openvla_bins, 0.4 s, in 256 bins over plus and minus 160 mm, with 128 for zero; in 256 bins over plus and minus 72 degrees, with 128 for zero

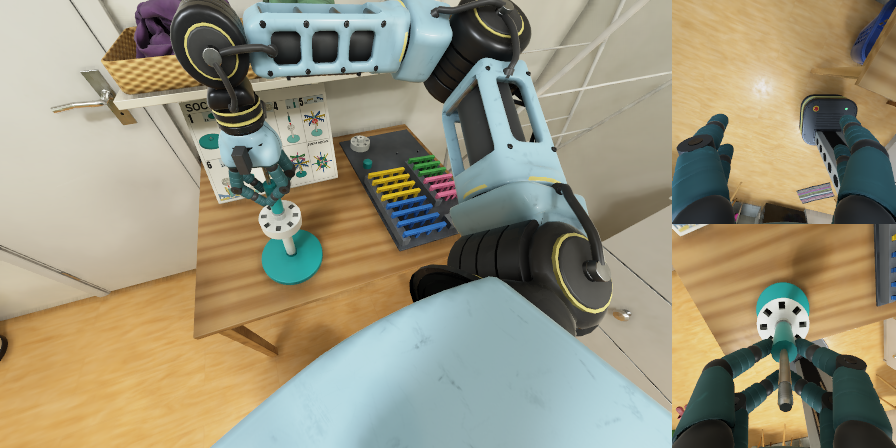R -122 -55 406, 1 58 81, 100 -1 0, 18, tips 18 -17 130, 19 17 130, -19 5 127, -19 -5 127. L -484 251 231, 0 59 81, 79 -50 36, 112, tips 19 66 131, 19 -66 131, -19 -66 131, -19 66 131. Base. Head -38 54. Camera 572, 0 -59 -81

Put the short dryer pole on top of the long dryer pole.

118 122 132 128 180 200 7 128 128 128 128 129 129 128 128 128 128 127 128 128 128 128 128 128 128 255 128 128 128 128 128 128 128 128 128 128 128 128 128 128 128 128 128
